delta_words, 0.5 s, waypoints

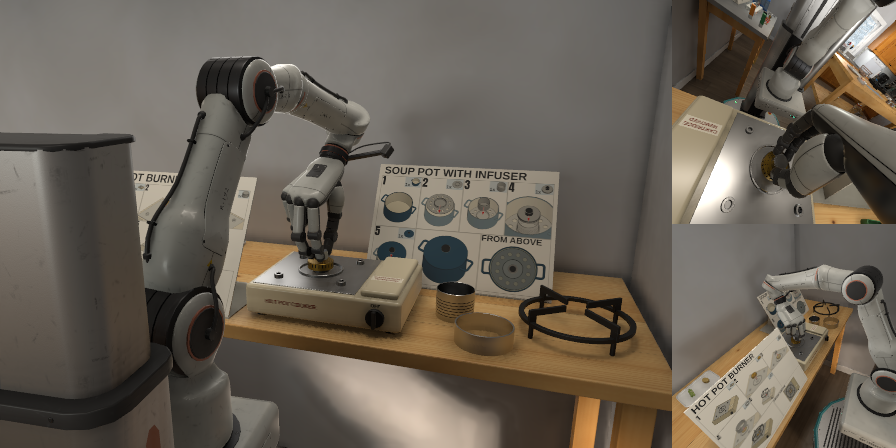R -34 331 1070, 1 100 0, -58 0 -81, 19, tips 21 43 176, 34 83 178, 9 83 178, -15 60 80, -31 59 72. Base. Camera 451, 0 25 97, 100 0 0

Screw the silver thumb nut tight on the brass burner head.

R right 1 up 2 cw 27 tipleft 1 open 3t500499500i500502500m500502500r500500500l501499500 B500500500
